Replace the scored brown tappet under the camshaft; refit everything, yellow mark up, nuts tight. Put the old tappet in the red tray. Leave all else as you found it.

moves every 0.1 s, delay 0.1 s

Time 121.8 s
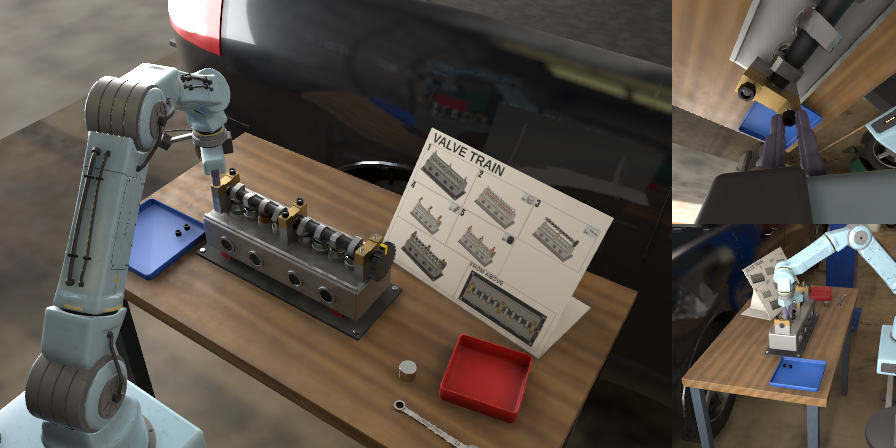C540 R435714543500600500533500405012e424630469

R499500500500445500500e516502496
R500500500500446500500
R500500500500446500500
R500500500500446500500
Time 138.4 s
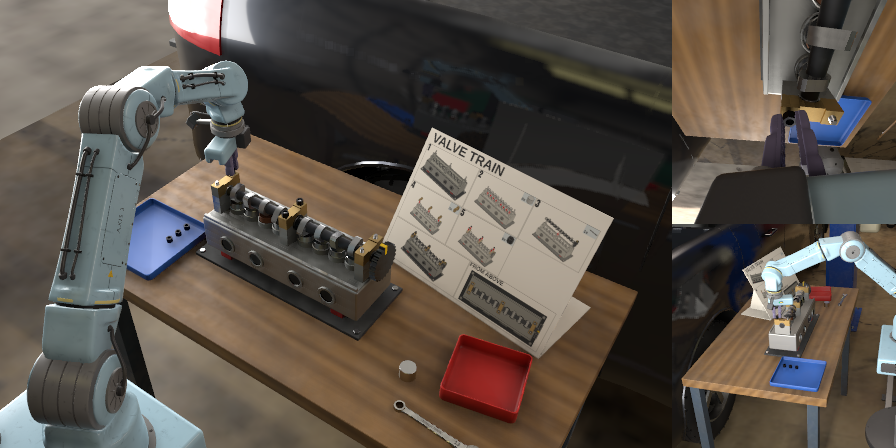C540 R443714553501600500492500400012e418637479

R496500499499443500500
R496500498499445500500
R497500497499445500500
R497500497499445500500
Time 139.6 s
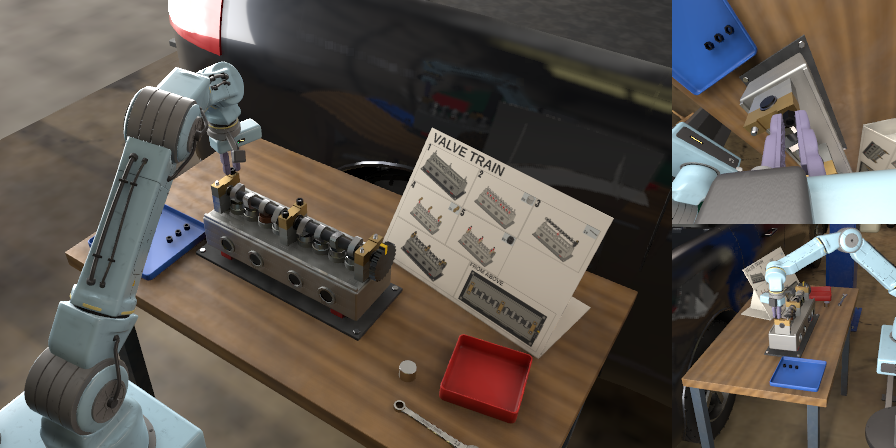C540 R442714550500600500566500575012e436637473

R502500498499448500500
R503500499500448500500
R502500499500454500500
R501499500499474500500
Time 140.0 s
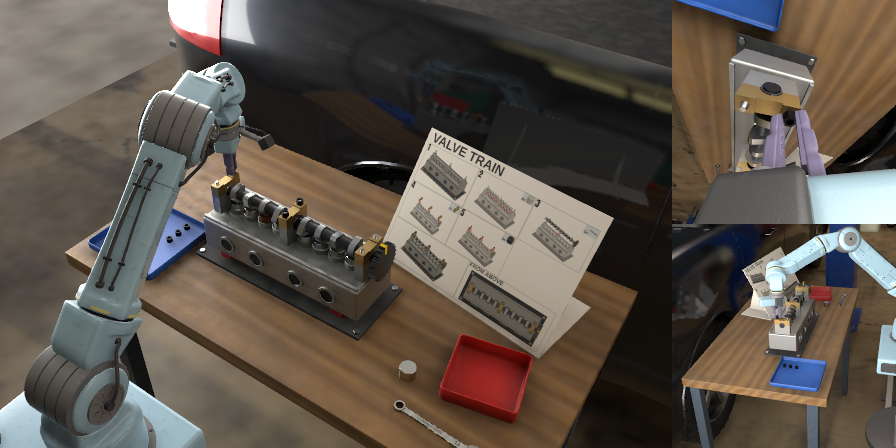C540 R443714550501600500503500600012e440638472

hold
hold
R500500500500500500510
R500500500500500500509
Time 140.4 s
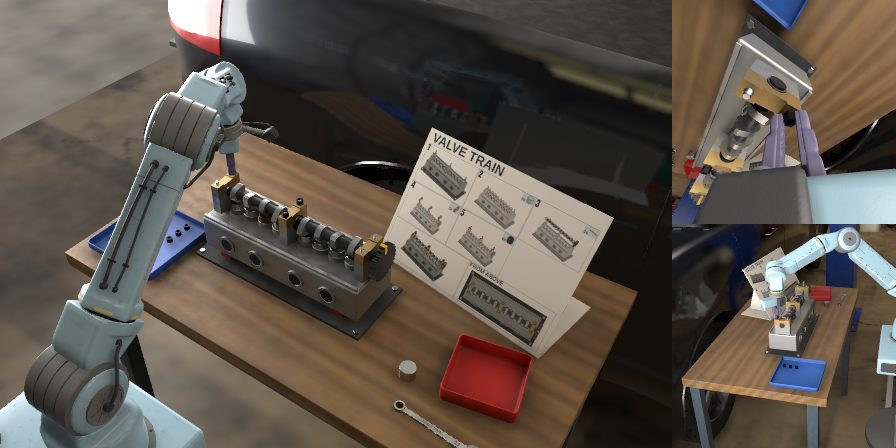C540 R443714550501600500480500598012e442639472

hold
hold
R500500500
R500500498500504500500
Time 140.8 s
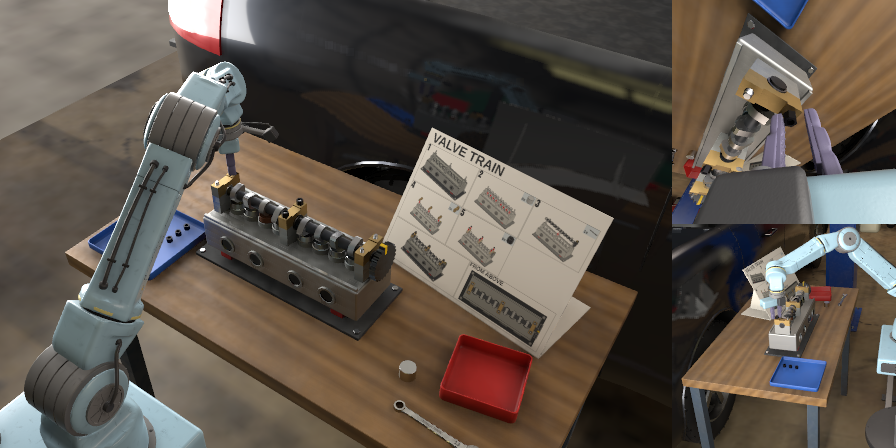C540 R443714550501600500480500598021e442639472

R499499496500510500500
R498499497500525500500
R496500499501541501500
R495501501501551500500
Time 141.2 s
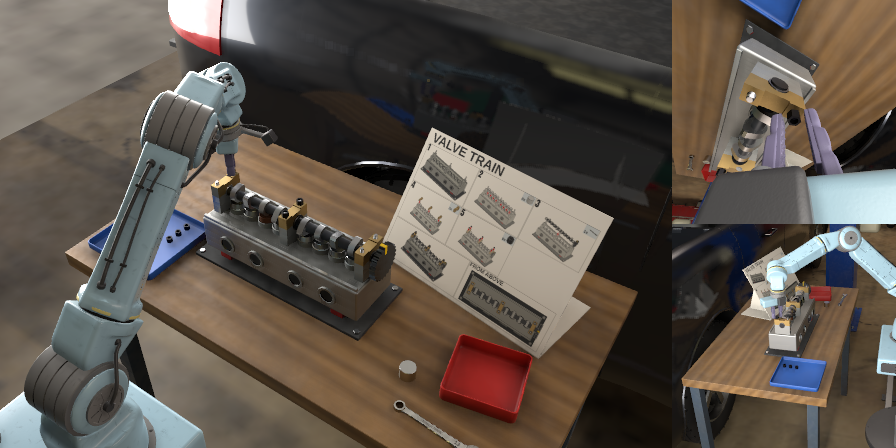C540 R443713549501600500499500600021e440638471

R496500501500553500500
R496500503500552500500
R497500504500553500500
R497500504500553500500
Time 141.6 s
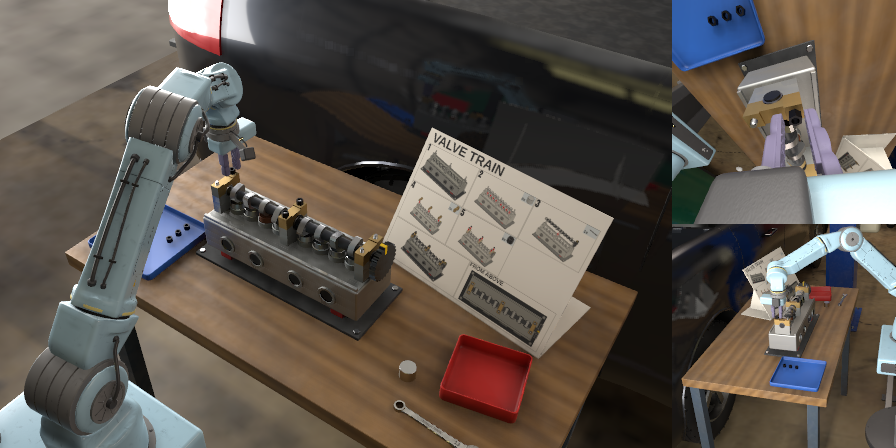C540 R441714549500600500569500572021e434636472

R498500505500554500500
R499500505501555500500e490501505
R500500505501556500500
R502500504500556500500
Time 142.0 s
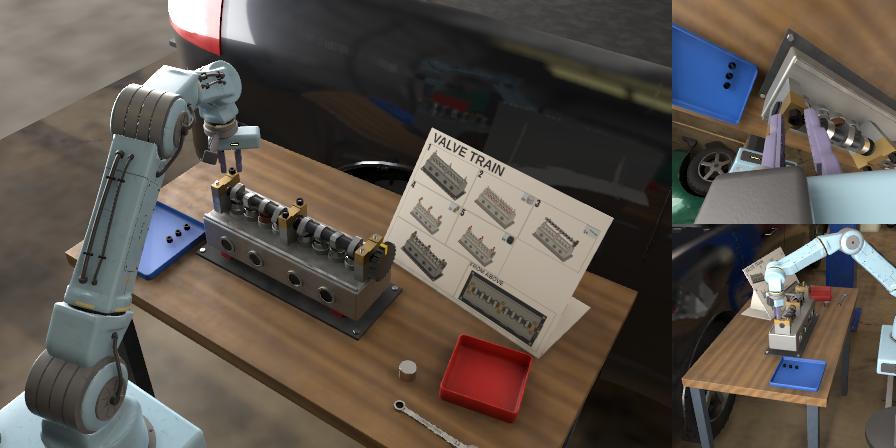C540 R440714552500600500599500488021e428636475

R502500504500555500500
R503500504500556500500
R504500504500555500500
R505501503500555500500
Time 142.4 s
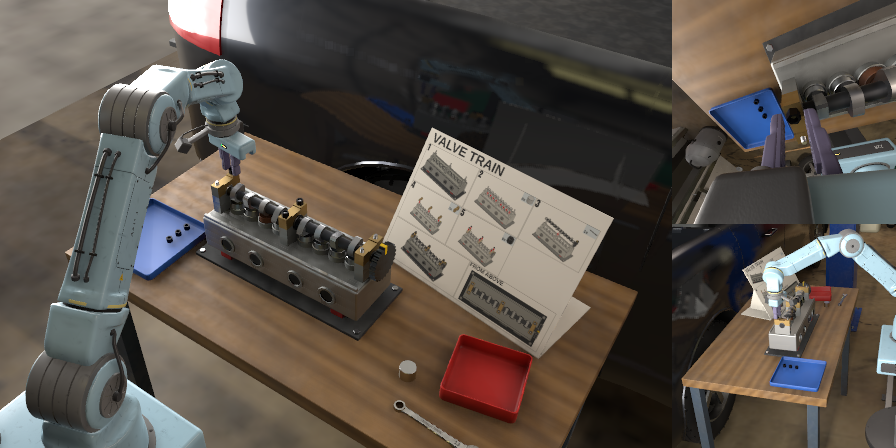C540 R441714553500600500566500425021e423637477

R505500501500555500500
R505499500500555500500
R504500500500555500500
R504501498501555500500
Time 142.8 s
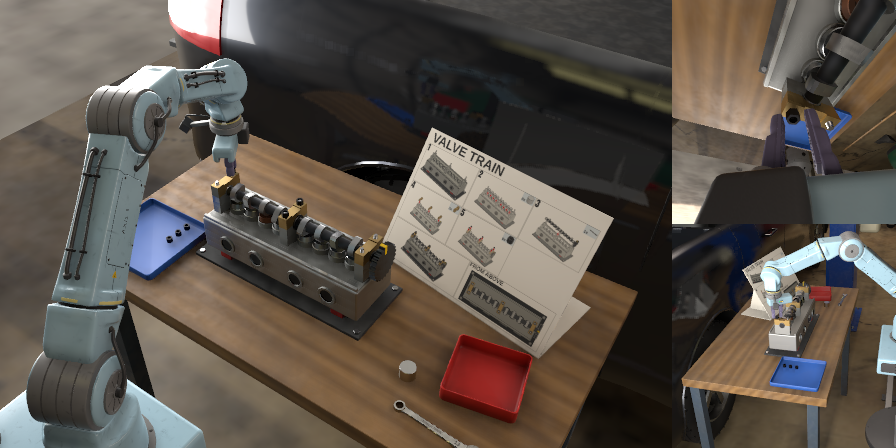C540 R443714554500600500488500401021e418638480

R504501497501555500500
R504500496500556500500
R503500496500556500500
R502500495501556500500
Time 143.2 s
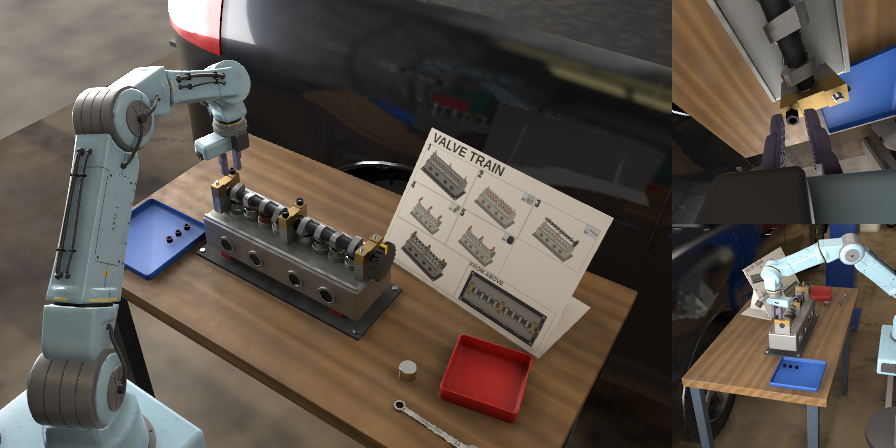C540 R445714553500600500418500442021e412639482

R501500495501556500500
R500500496500547500500
R497500499500530500500
R496500500500515500500
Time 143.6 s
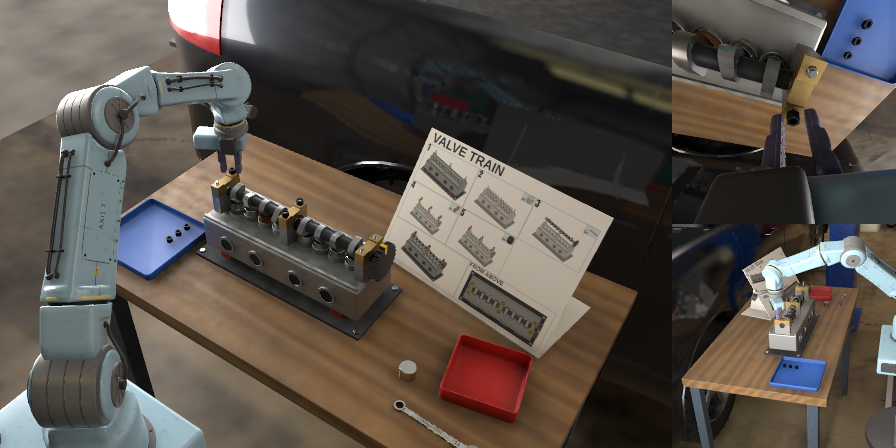C540 R445714551500600500403500524021e405641483

R498500500500506500500
hold
hold
R500500500500499500479
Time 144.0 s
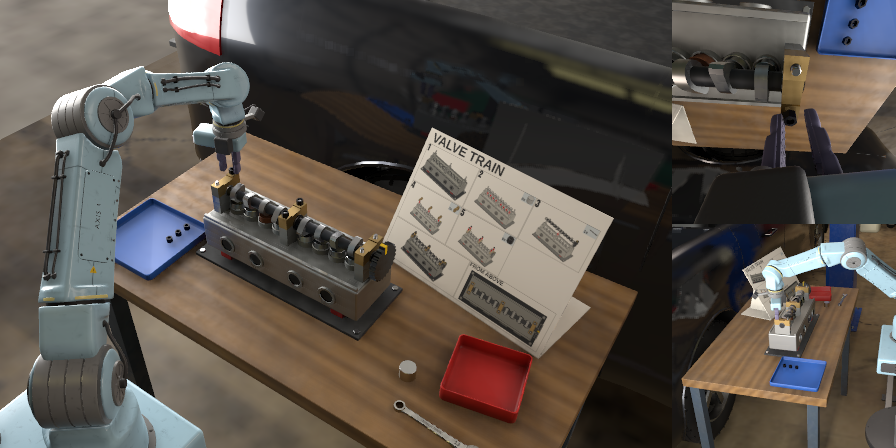C540 R445714551500600500405500532021e404641484

hold
hold
hold
hold
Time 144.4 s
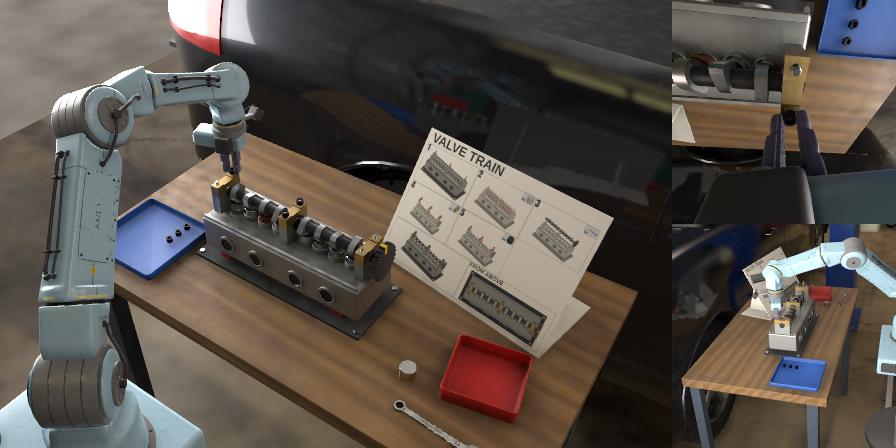C540 R445714551500600500405500532012e404641483

hold
R500500500500489500500
R500500502500467500500
R500500503500449500500
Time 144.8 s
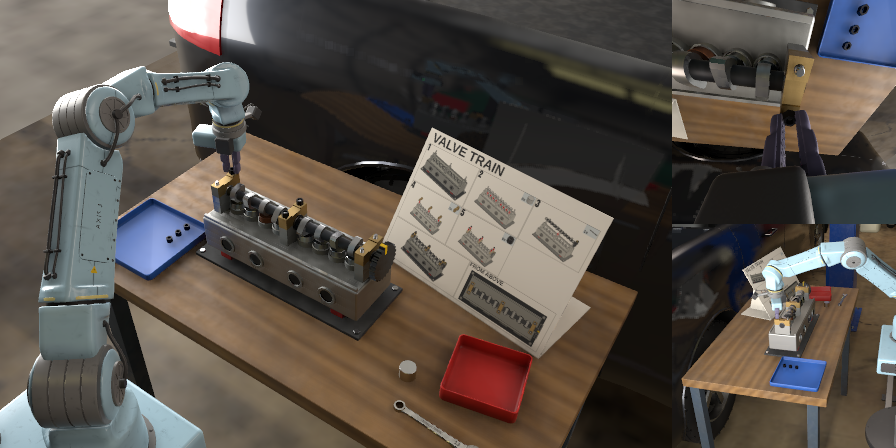C540 R445714551500600500400500510012e406640483

R499500503500443500500
R499500503500442500500
R498500502499442500500
R497500502499443500500
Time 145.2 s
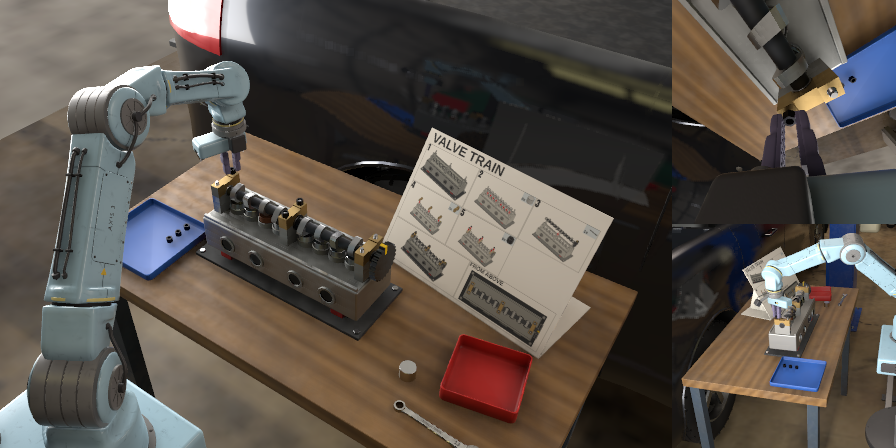C540 R444714552500600500422500438012e412639481

R497500501500443500500
R497500501500443500500
R496500500499442500500
R496500500499443500500
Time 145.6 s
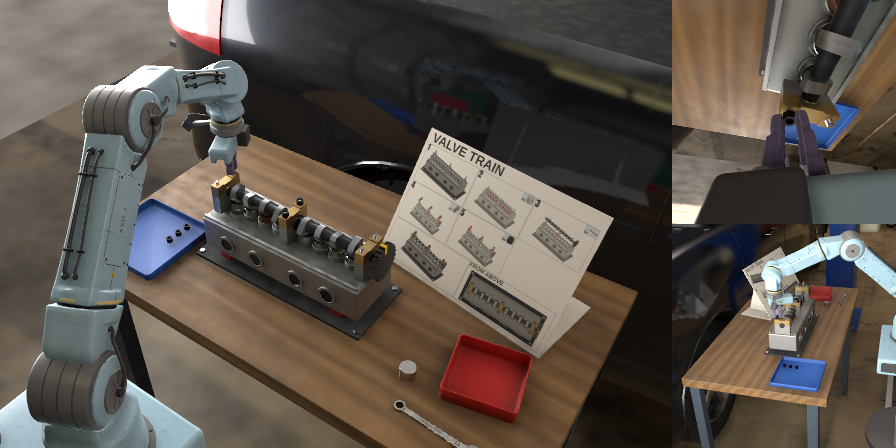C540 R443714553500600500497500400012e418638479

R496500499499444500500
R497500498500445500500
R497500498500445500500
R498500497499446500500
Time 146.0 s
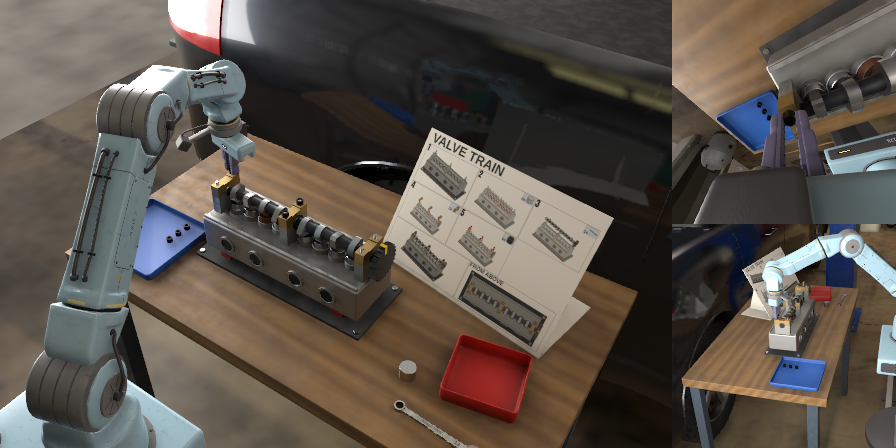C540 R442714552500600500580500439012e425637477

R498500497499445500500
R499500497500445500500
R499500497500446500500
R500500497500446500500
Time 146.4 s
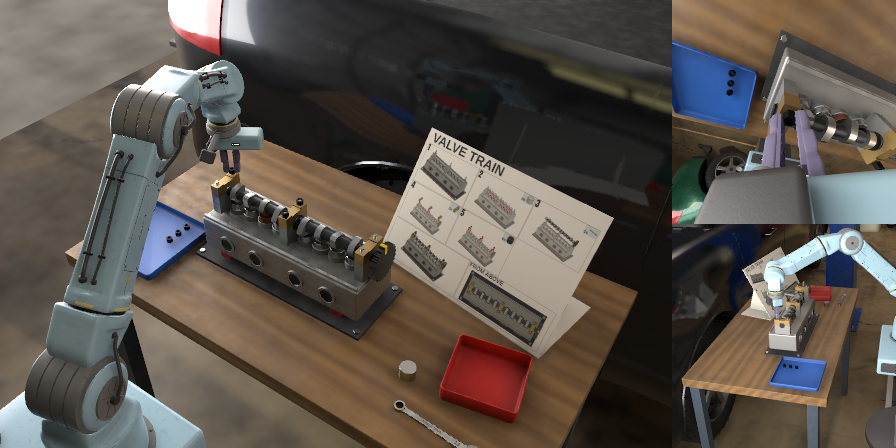C540 R442714551500600500599500517012e430636474

R500500497500446500500
R501500497499447500500e516502495
R501500498499447500500
R501500498500448500500
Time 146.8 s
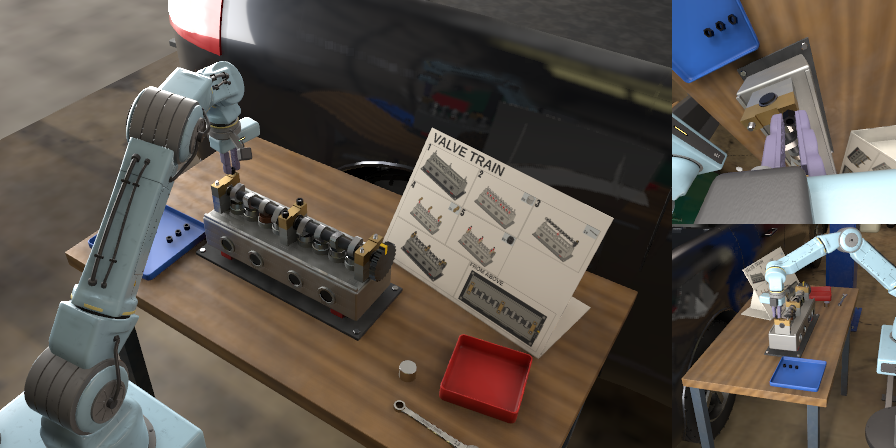C540 R442714550500600500564500577012e435637473

R501500498500447500500
R502500499499448500500
R501500500499458500500
R500500500499478500500
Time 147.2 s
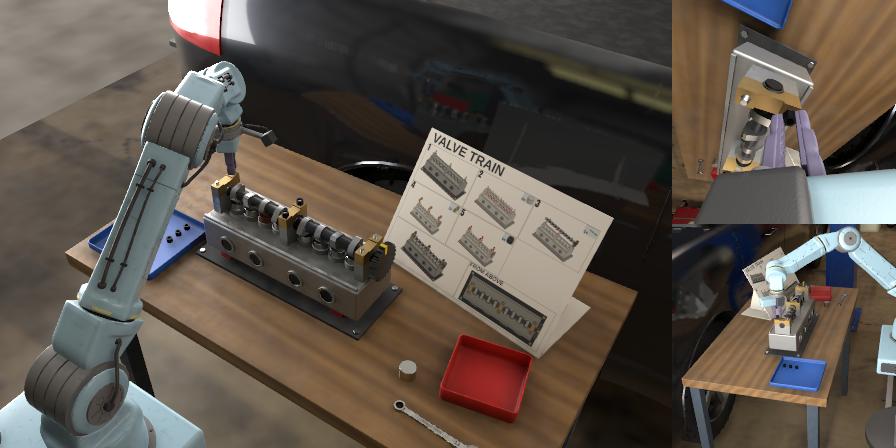C540 R443713550501600500491500600012e441638472

hold
hold
R499500499500500501510
R499500499500500501509
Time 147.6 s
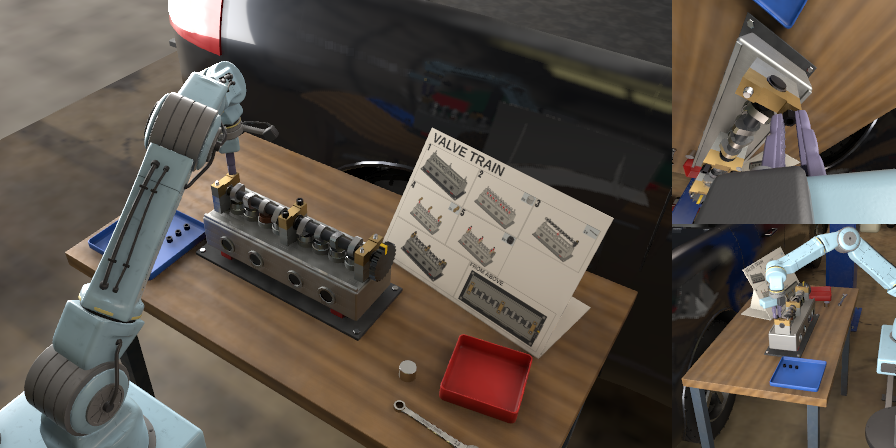C540 R443713550501600500479500598012e442639471

hold
hold
R501500500500501500500
R500500499500506500500
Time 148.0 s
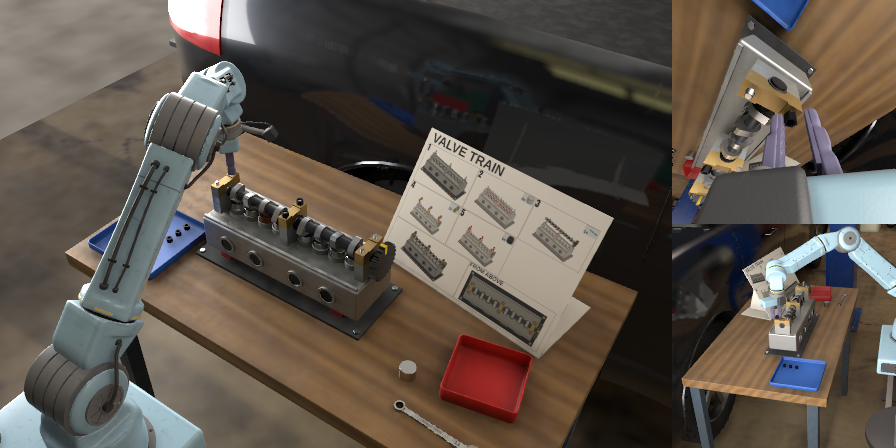C540 R443713550500600500480500598021e442639471

R500499497500513500500
R498500497500528500500
R497500499500544500500
R495500501500552500500
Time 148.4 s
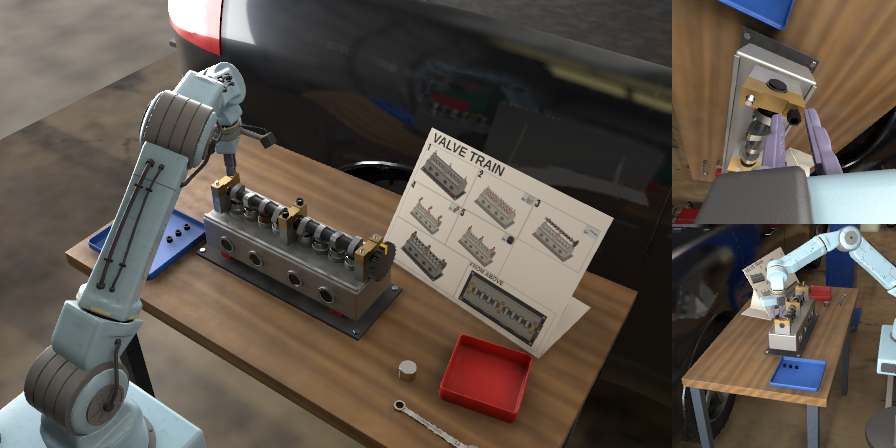C540 R442713549500600500521500598021e439637471

R496500502500553500500
R496500503500553500500
R497500504500553500500
R497500504500553500500
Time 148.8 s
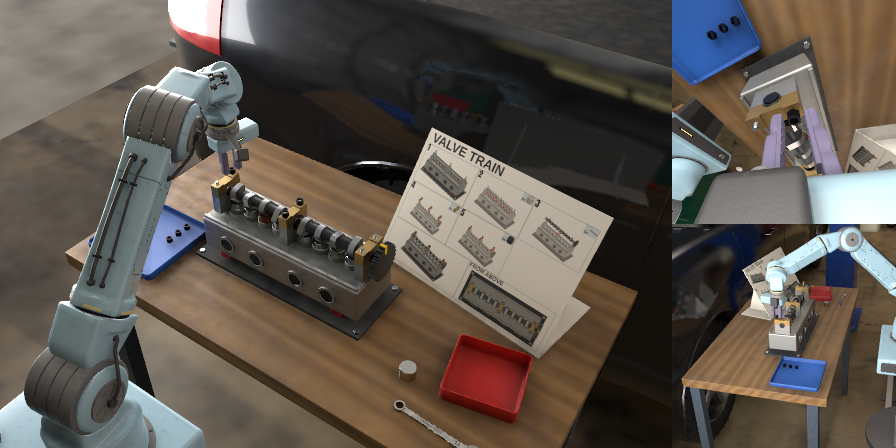C540 R441713550500600500585500553021e433636473

R498500505500554500500
R499500505500555499500
R500501505500555499500
R501501505501555500500
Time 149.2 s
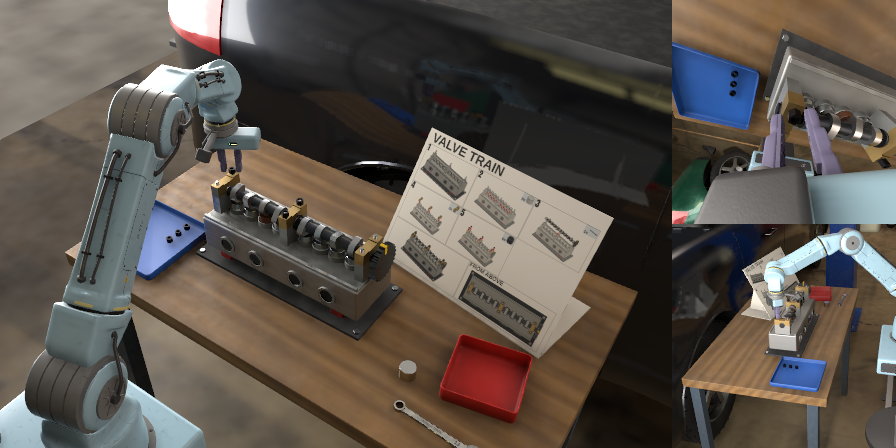C540 R440713552500600500599500484021e428636475

R503500504501555500500
R504500503500555500500e492503505
R504500503500555500500
R505501503500556500500
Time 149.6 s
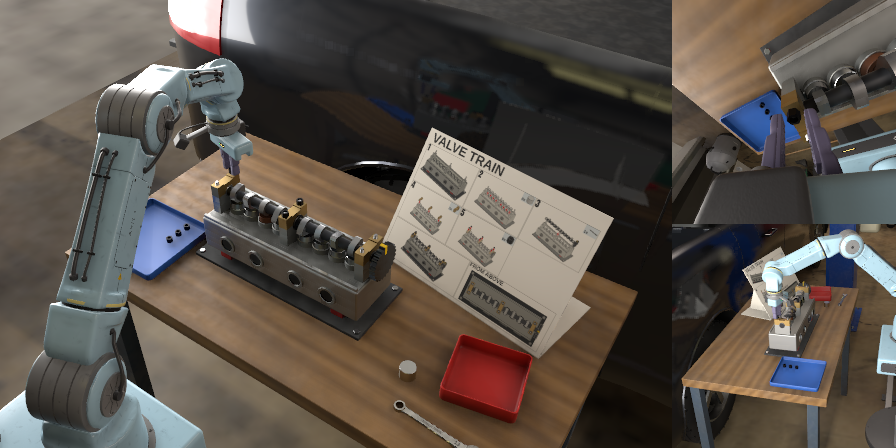C540 R442714554500600500545500411021e422637478

R504500501501555500500
R505500500501555500500
R505500499500555500500
R505500498500555501500
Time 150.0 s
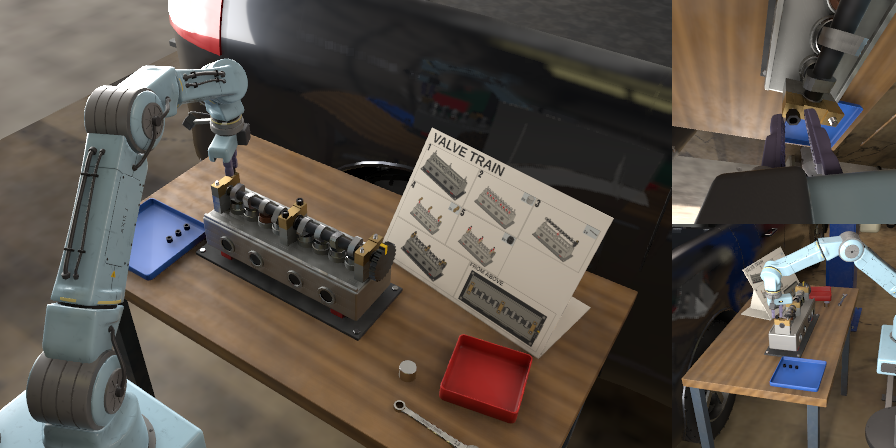C540 R444714554501600500473500404021e418638480

R504500497501554500500
R504500496501555500500
R502501496500555500500
R501501495500555500500
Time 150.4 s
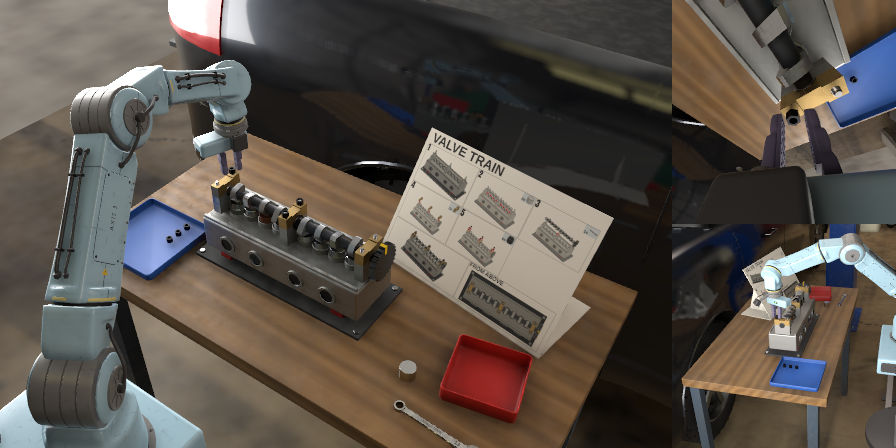C540 R445714552500600500406500465021e411639482

R500500495501555500500
R499500496501544500500
R497500499500527500500
R497500500500513500500
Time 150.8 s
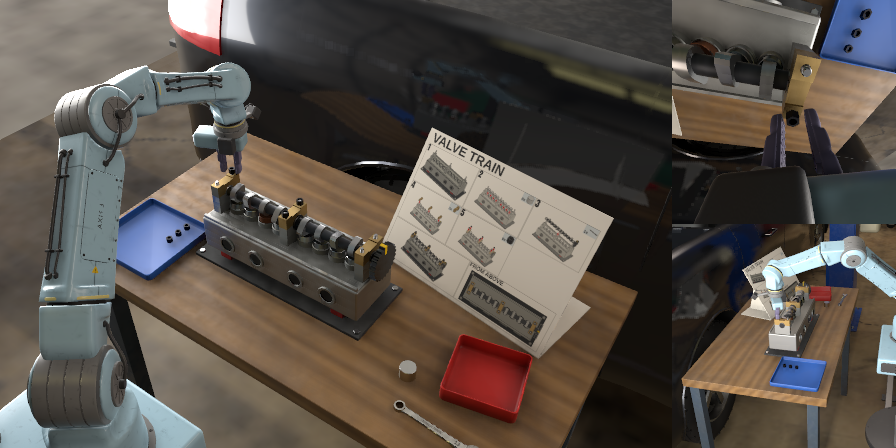C540 R445714551500600500404500528021e405640483

hold
hold
R499500500500500500479
hold
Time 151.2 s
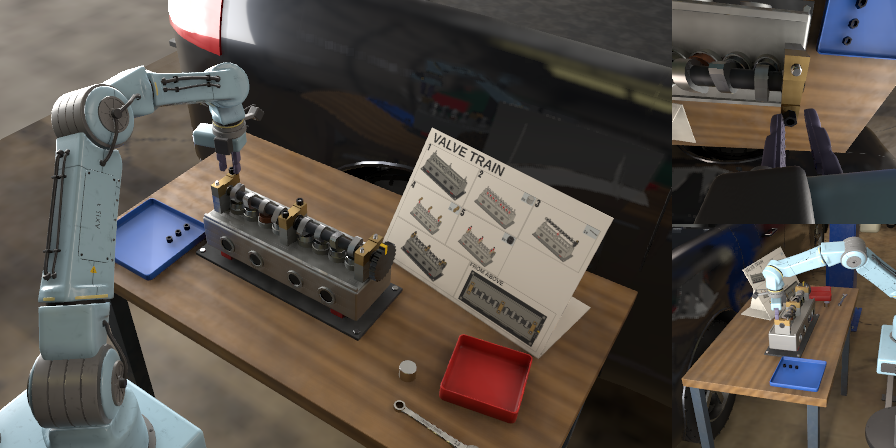C540 R445714551500600500405500532018e404640483

hold
hold
hold
R500500501500485500500
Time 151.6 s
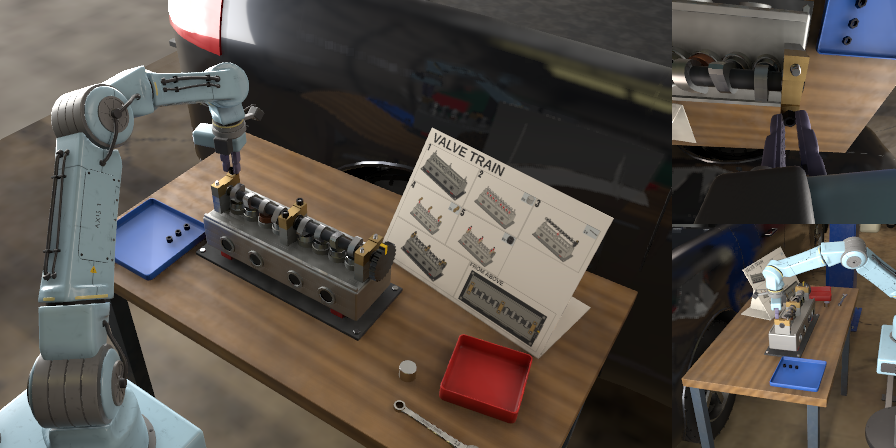C540 R444714551500600500405500532012e404640483

R500500502499461500500
R500500503499446500500
R499500503499443500500
R498500503500442500500
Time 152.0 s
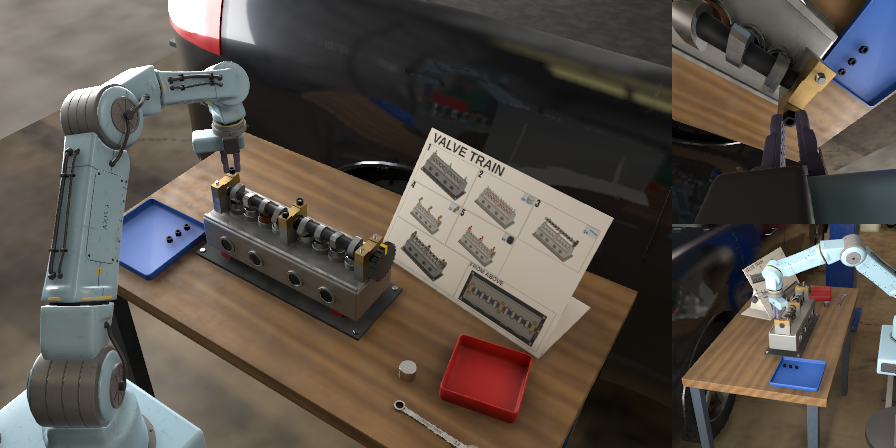C540 R444714552500600500404500473012e408639482

R498500502499443500500
R497500502499443500500
R497500502499442500500
R497500501499442500500
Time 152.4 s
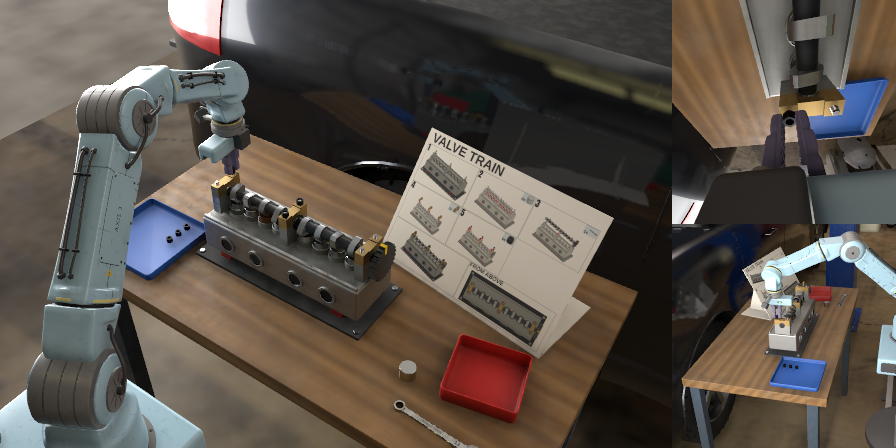C540 R444714553500600500459500409012e415638480

R497500500500443500500
R497500499500444500500
R497500499499444500500
R497500498499445500500
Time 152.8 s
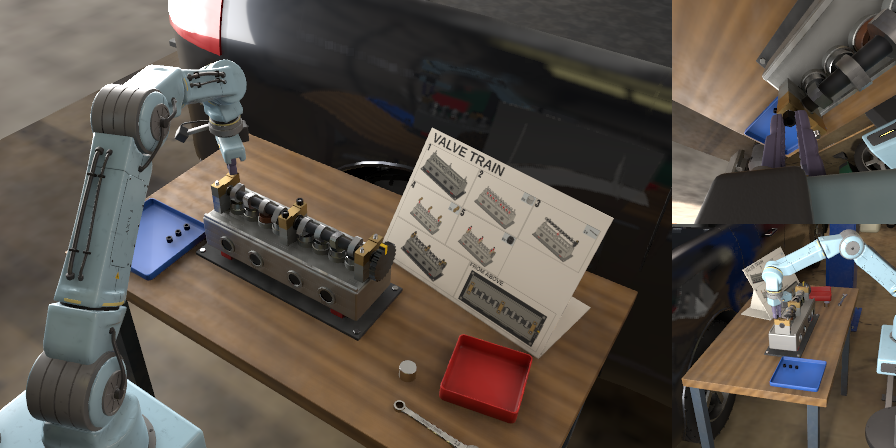C540 R442714553500600500552500414012e423637478

R497500498499445500500
R498500497499445500500
R499500497500445500500
R499500497500445500500
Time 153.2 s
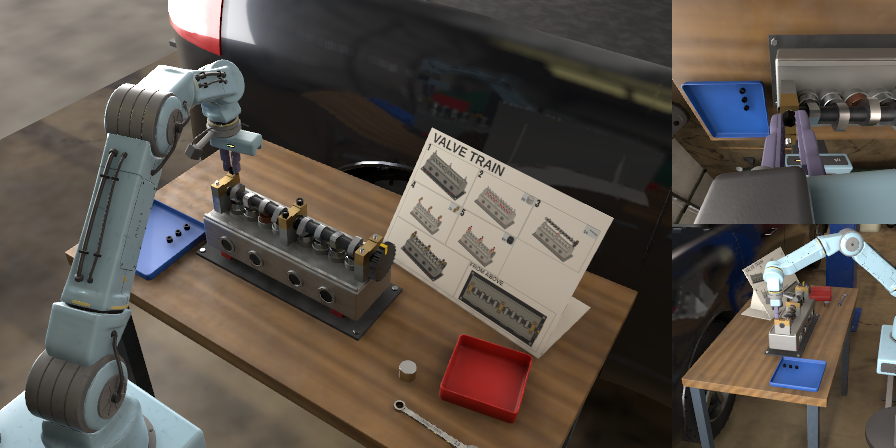C540 R442714552500600500595500470012e427636476

R500500497499445500500
R500500497499446500500
R501500497500447500500
R501500497500447500500
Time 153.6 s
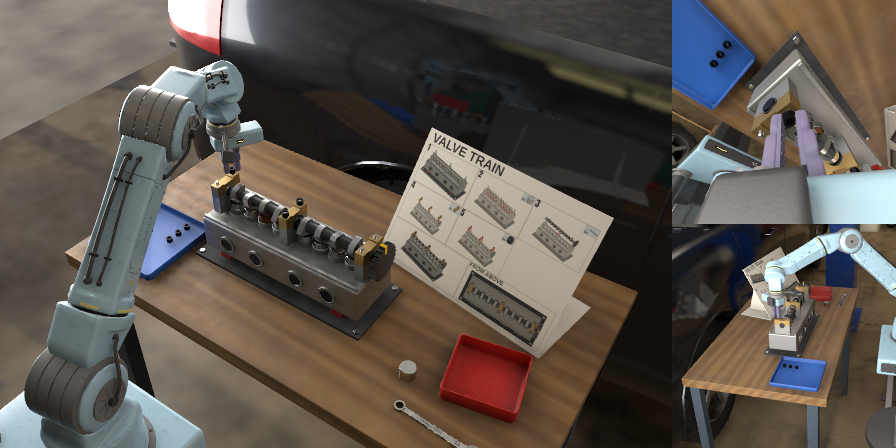C540 R442713551500600500587500550012e432636474

R502500498500447500500e516504496
R502499499499448500500
R502499499499448500500
R502499499500448500500
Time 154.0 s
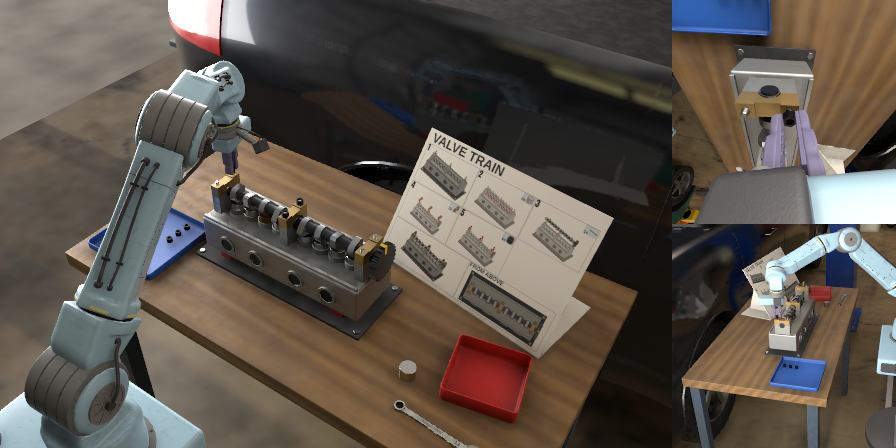C540 R443713550501600500525500597012e438638472

R502499500500461501500
R501500500500483501500
R500500500500496500500
hold
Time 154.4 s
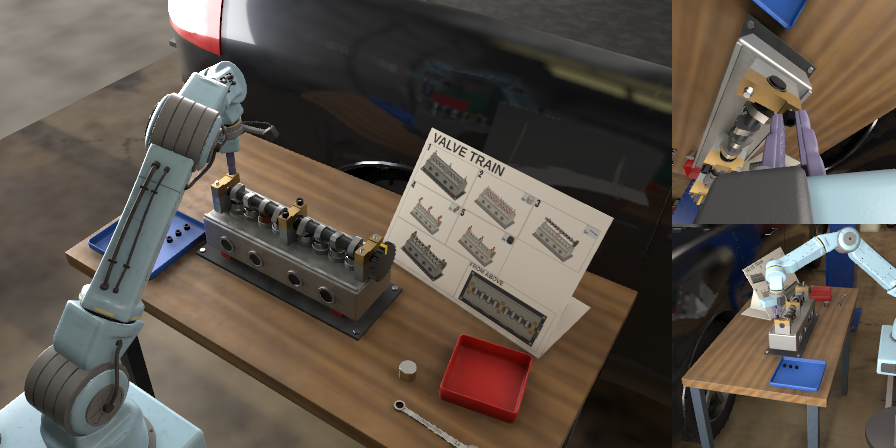C540 R443713550500600500480500598012e442639471

R500500500500500500510
R500500500500500500509
hold
hold
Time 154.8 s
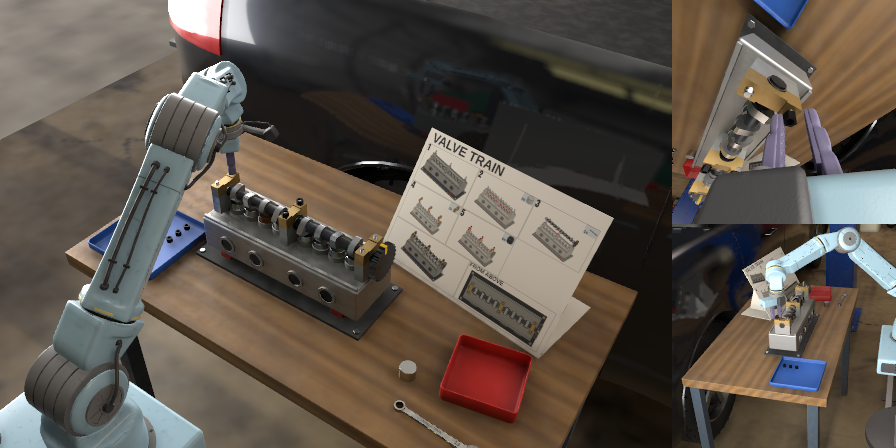C540 R443713550500600500480500598021e442639471

hold
R500500499500504500500
R500500497500510500500
R498500497500523500500
R497500498500540500500
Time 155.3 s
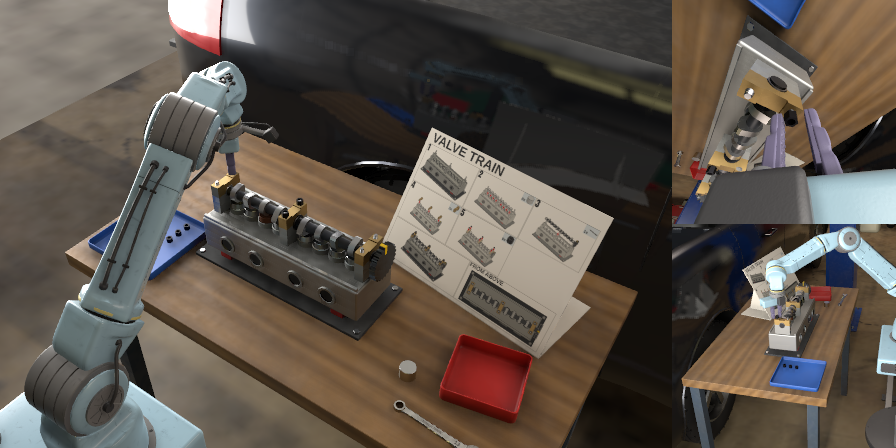C540 R443713549500600500486500599021e442638471

R495500500500549500500
R495500502501552500500
R496500503501553500500
R497500503500553500500
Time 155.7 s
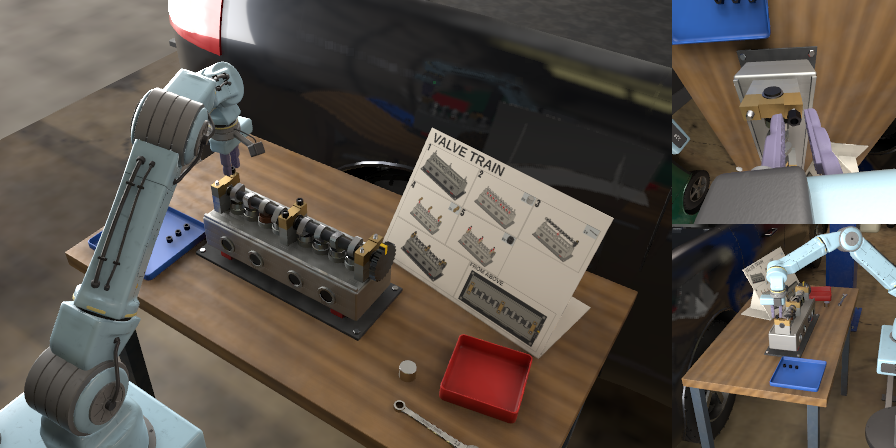C540 R441713549500600500560500580021e435636472

R497500504500553500500
R498500505500554500500
R499500505500554500500
R500500505500555500500
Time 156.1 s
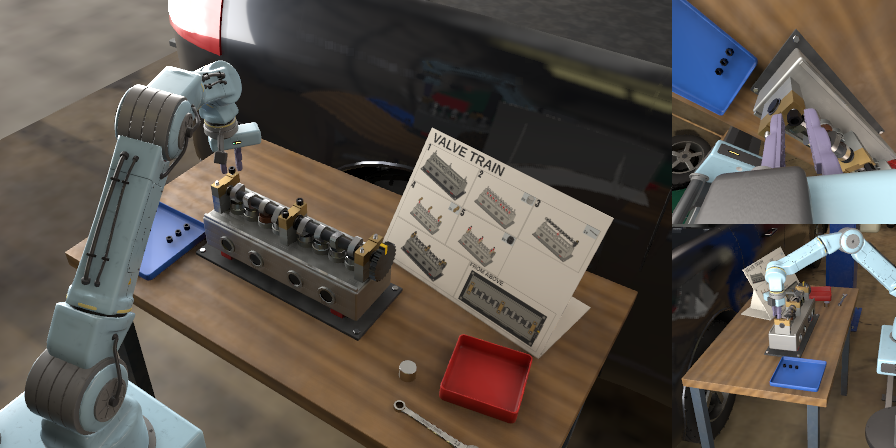C540 R440713551500600500599500511021e429636475

R501500505500556500500e490502506
R502500504500555500500e491502506
R504501504500555500500e489503506
R504501503500555500500e488503506
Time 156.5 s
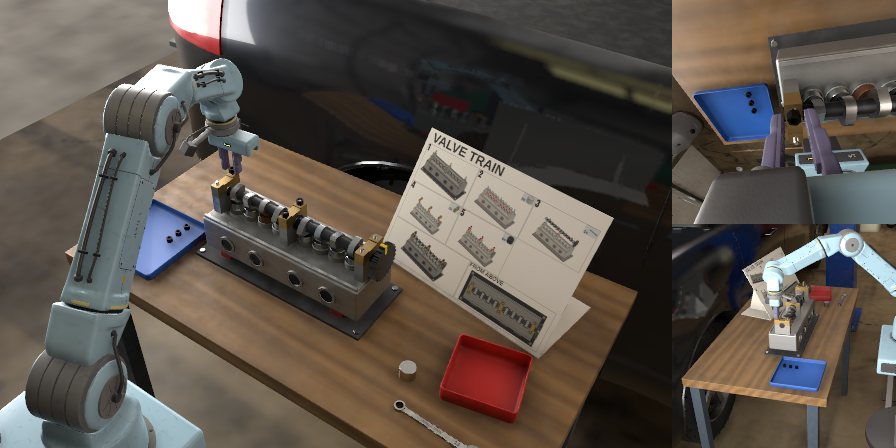C540 R441713553500600500581500441021e425637477

R504500503500555500500e489503505
R505499502500555500500
R505500500500556500500
R505500499501556500500
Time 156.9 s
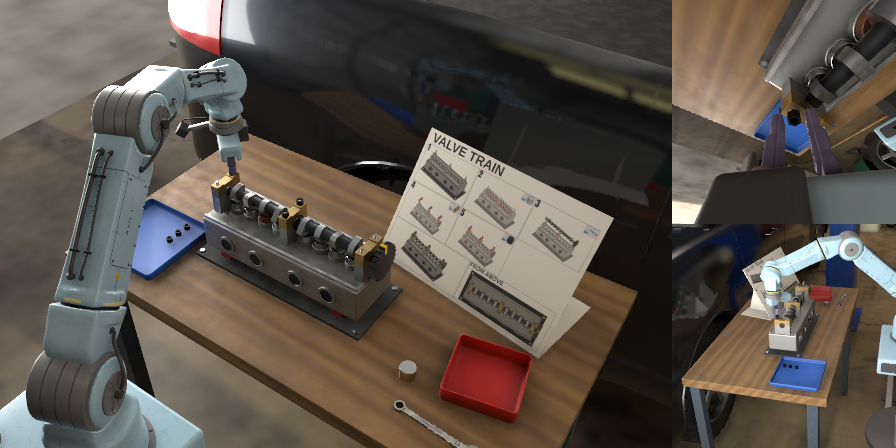C540 R443713554500600500512500401021e420638479

R504500498501556500500
R504500497500555500500
R504501497500555500500
R503501496500555500500
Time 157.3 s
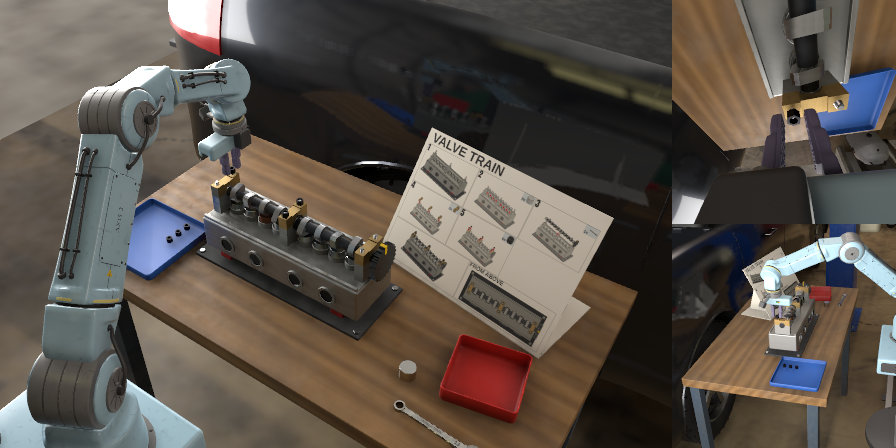C540 R445713553500600500433500425021e415639481

R502500495500555500500
R501499495501555500500
R499500496501549500500
R497500498500532500500
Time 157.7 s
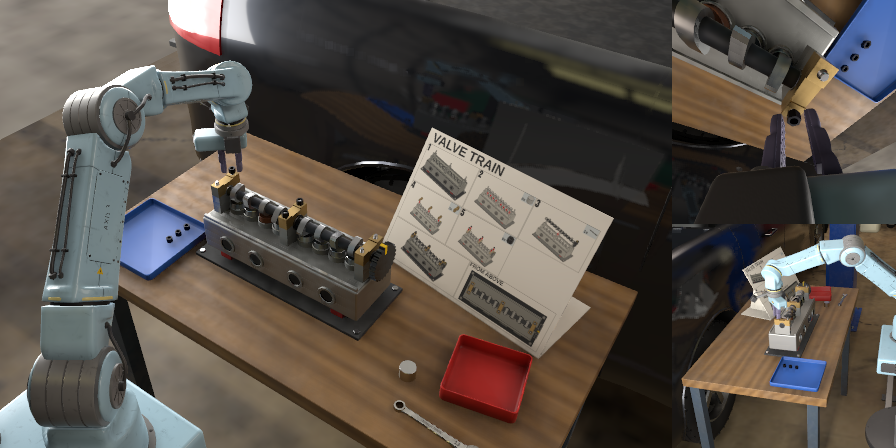C540 R446714552500600500400500500021e408640482

R497500500500517500500
hold
hold
R500500500500500500479
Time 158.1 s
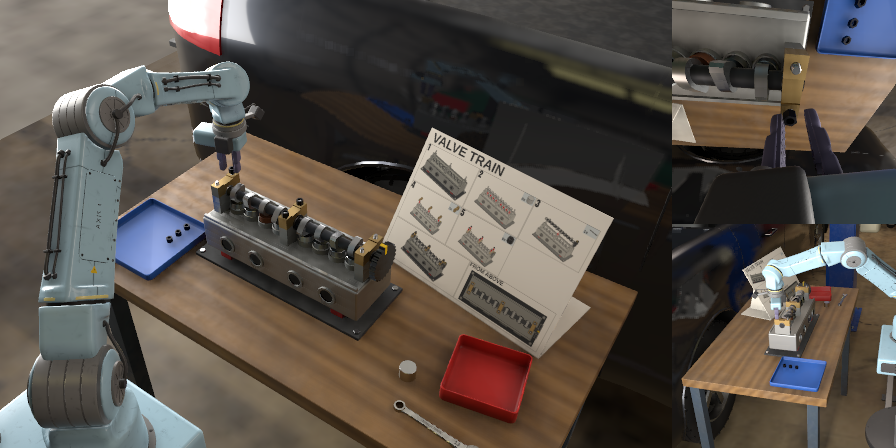C540 R445714551500600500405500532021e405640483

hold
hold
hold
hold
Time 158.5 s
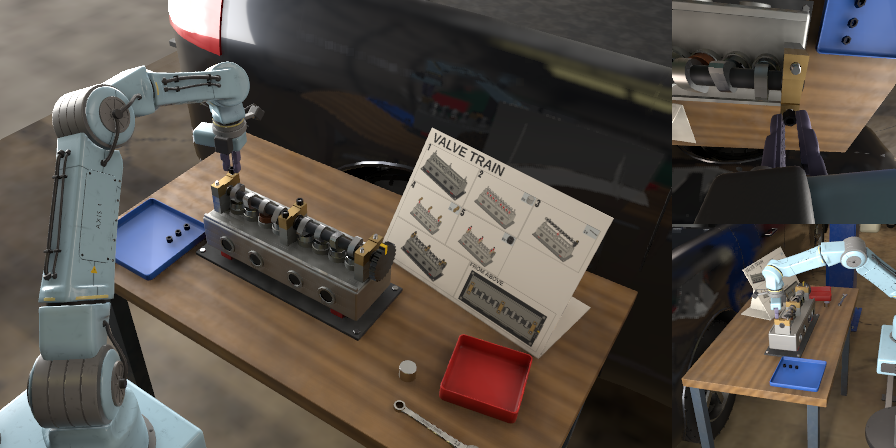C540 R445714551500600500405500532012e405640483

hold
R500500500500498500500
R500500501500480500500
R501500502499458500500
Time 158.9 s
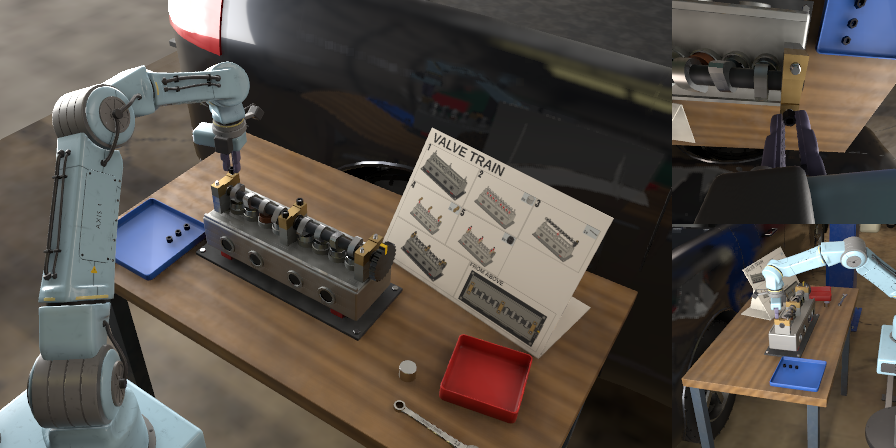C540 R445714551500600500405500531012e405640483

R500500503499446500500
R500500503500443500500
R499500502500442500500
R499500502500442500500
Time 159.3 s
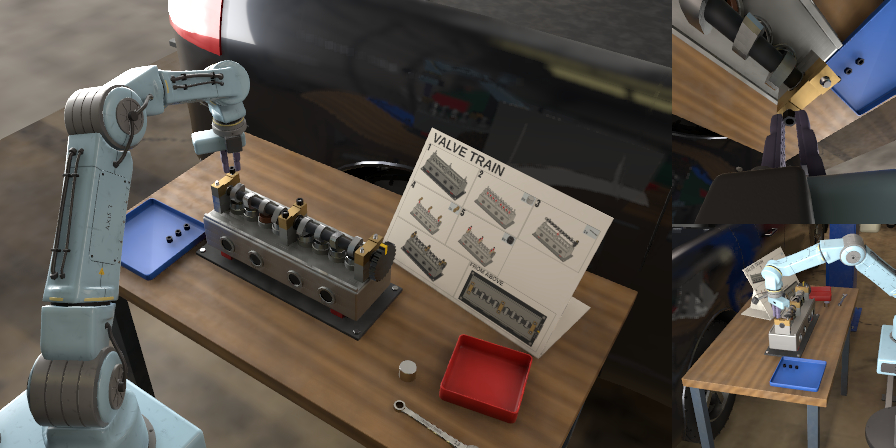C540 R444713552500600500414500450012e413638481

R498500502499443500500
R498500501499443499500
R498500501500443500500
R498500500500442500500
